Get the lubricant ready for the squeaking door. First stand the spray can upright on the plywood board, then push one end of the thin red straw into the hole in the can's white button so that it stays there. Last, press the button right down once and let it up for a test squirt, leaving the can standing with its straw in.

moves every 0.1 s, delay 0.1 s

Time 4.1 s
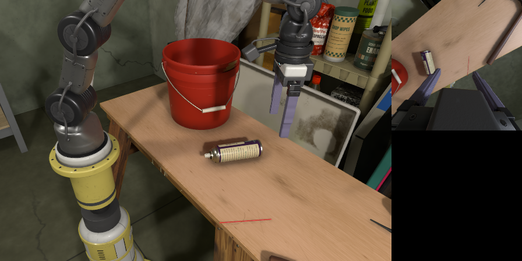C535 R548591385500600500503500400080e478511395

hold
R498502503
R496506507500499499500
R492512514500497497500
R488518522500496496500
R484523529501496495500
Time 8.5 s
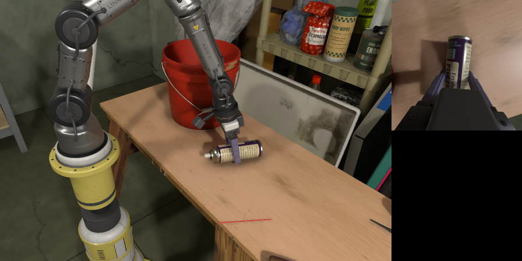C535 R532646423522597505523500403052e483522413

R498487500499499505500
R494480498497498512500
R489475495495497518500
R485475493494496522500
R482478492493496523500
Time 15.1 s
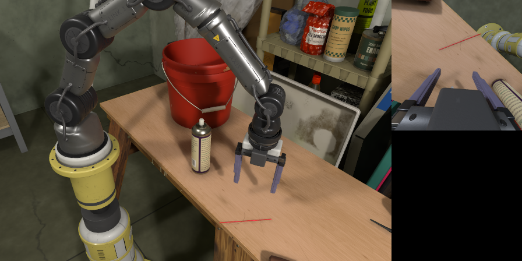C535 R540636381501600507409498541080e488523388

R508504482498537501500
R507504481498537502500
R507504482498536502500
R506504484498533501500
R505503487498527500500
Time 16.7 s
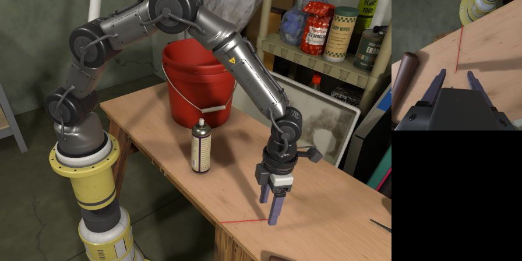C535 R546643367500600500486500599046e495531382

R500511500
R500509500
R500508500
hold
R500503500
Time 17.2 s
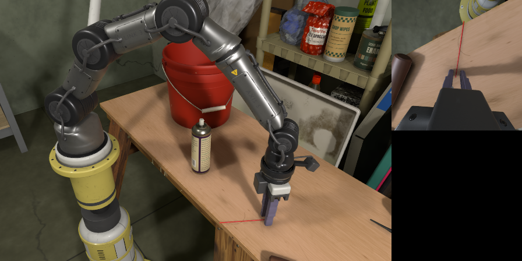C535 R546649367500600500486500599016e497534381

hold
hold
R500503500500500500484
hold
hold
hold
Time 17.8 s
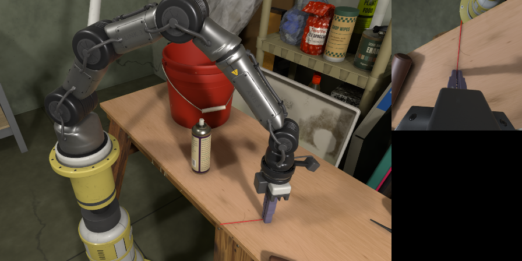C535 R546649367500600500486500599001e497534381

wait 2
R499497500500499500500
R498491500500496500500
R494487501500486500500
R488489502500475500500
R484493503500467500500
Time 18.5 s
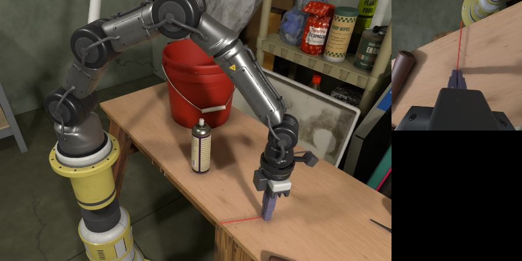C535 R545646367500600500477500597001e495531382

R482497504500464500500
R482499504500463500500
R482500504500462501500
R482500503500462501500
R482500503500462500500
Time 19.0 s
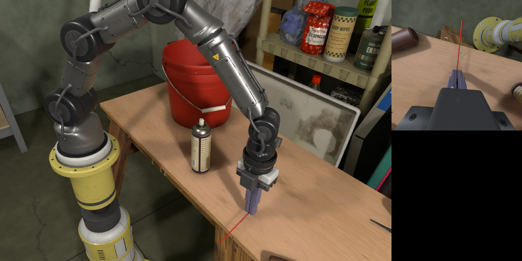C535 R535644369500600500421500561001e489526383

R482500504500462500500
R482499504500462500500
R483499503500462500500
R482500504500462500500
R482500504500462500500e494492501
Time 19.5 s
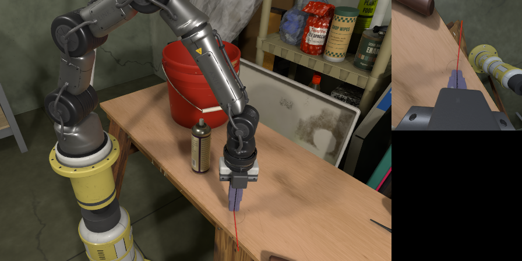C535 R525644370500600500400500494001e484522384

R482500504500462501500
R482500504500462501500
R482499503500462500500
R482499503500462500500
R482500504500462500500
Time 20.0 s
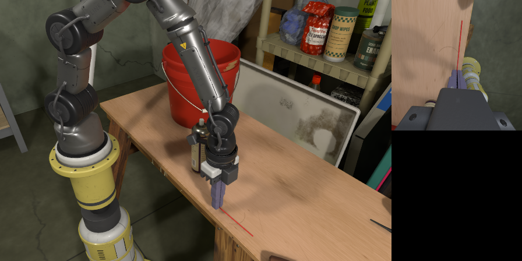C535 R515643372500600500429500429001e479518385

R482500504500462501500
R483500503500463500500
R484500503500466500500
R486502503500470500500
R490506502500478500500
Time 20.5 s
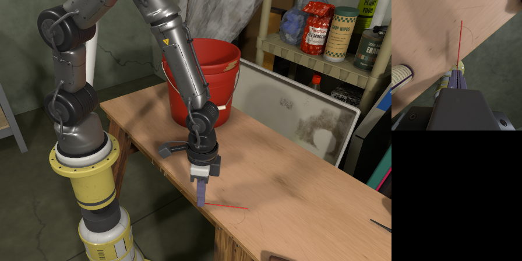C535 R506643374500600500491500400001e474516386

R494511501500487500500
R496512501500494501500
R499510501500498500500
R500506500
R500502500
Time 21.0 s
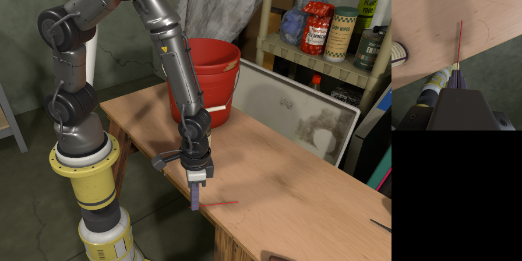C535 R502648375500600500515500401001e476518385

hold
hold
R500500500500500500511
hold
hold
hold
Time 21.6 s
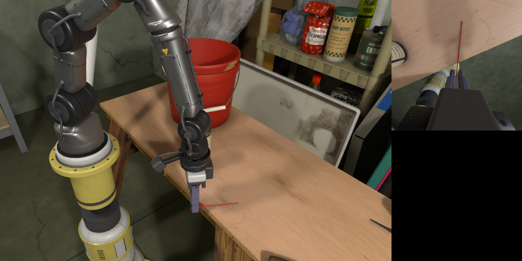C535 R502649375500600500515500401012e476519384

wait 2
R501501500
R501504500
R501506500
R502506500
R502504500
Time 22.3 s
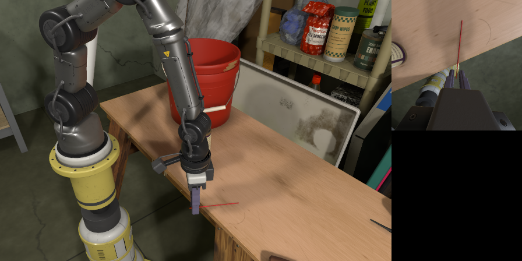C535 R503650375500600500515500401012e478520384

R501502500
hold
hold
R500500500500500500488
hold
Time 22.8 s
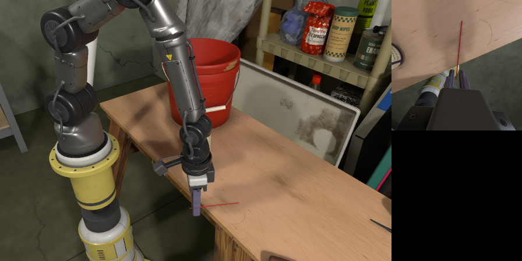C535 R503652375500600500515500401012e479521384

hold
hold
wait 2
R500494500
R501487502
R505477506500498500500
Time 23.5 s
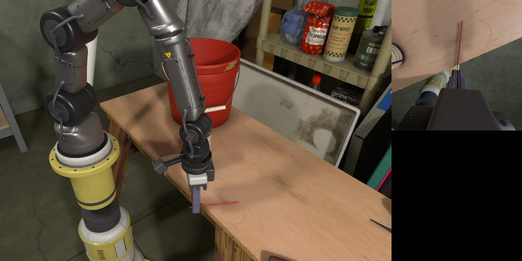C535 R503650375500600500515500401001e478520384

R509469511500497500500
R516466518500495500500
R521467525500494501500
R523468529500493501500
R522468531500492500500
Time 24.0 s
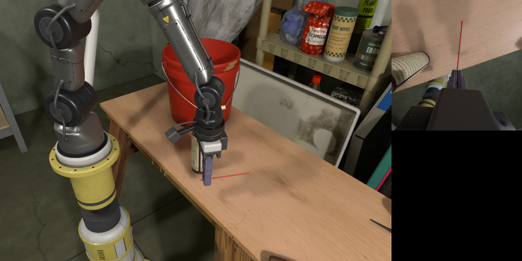C535 R511633385500600499523500403001e470511392

R519470534501492500500
R516472537501493500500
R513474539500493500500
R509476541500493500500
R506479539501493500500
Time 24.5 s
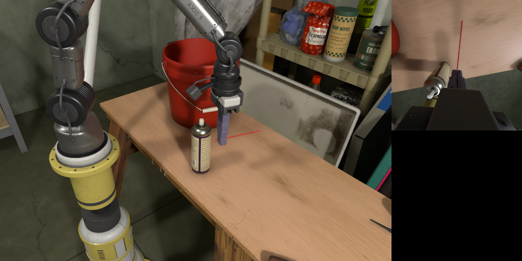C535 R520617405500600499537499407001e465507402

R505482535501494500500
R503489525501496500500
R502494515501498500500
R500497507
hold
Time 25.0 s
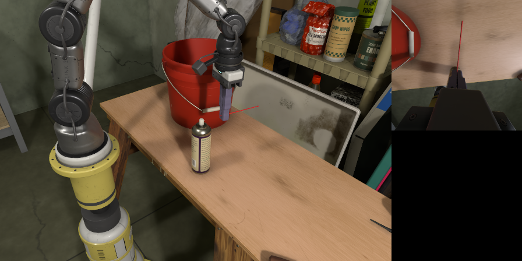C535 R521610419500600500544500410001e463505408

hold
hold
R496500499502498496500
R491500497504497492500
R486499495506496489500
R483499494507496487500
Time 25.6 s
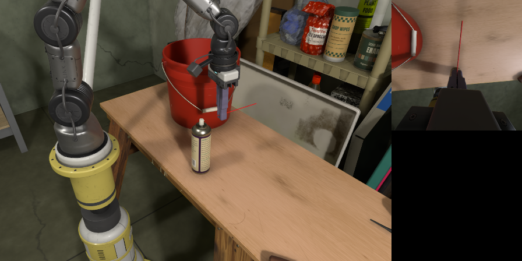C535 R519610418506600503546500411001e458504407

R485500494505498490500
R489500494503499494500
R494500497
R498500499500500499500
hold
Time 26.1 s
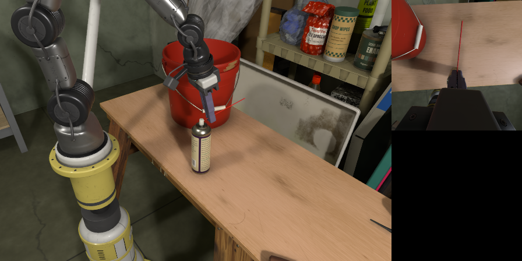C535 R513609416521597512550500413001e445501403

hold
hold
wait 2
R498500498
R496500496
R496500497
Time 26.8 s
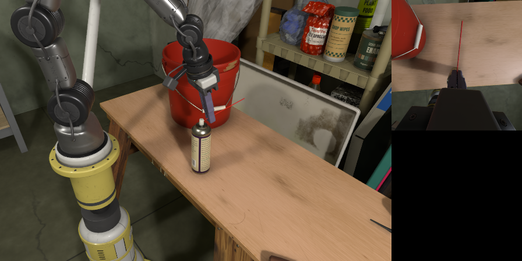C535 R512610415521597512550500413001e444501403

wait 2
R500499499
hold
R500499500500500501500
R499500500497500506500
R499501500494500511500
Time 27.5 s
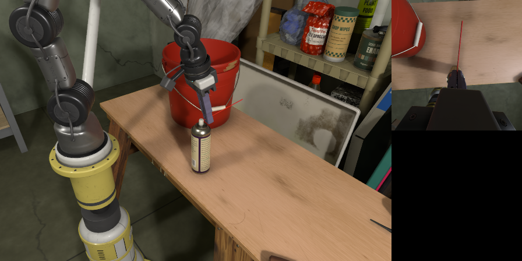C535 R511609414520597512550500413001e443501403

R499502499493500512500
R499502499494500510500
R499501499496500507500
R499501499497500505500
hold
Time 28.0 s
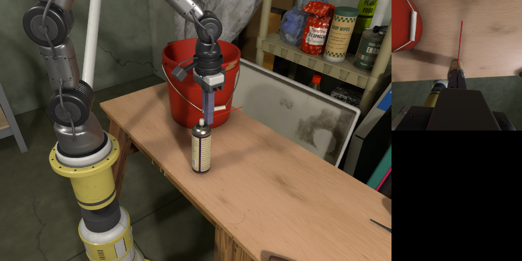C535 R511610414502600501550500413001e453502405

R499501500
hold
hold
hold
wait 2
R499501501507500504500
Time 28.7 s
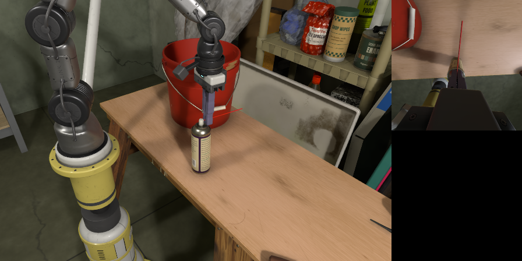C535 R510610414500600500550500413001e454502405

R500501502513500508500
R500504501510500506500
R499508500
R498509500501500500500
R498509500501500499500
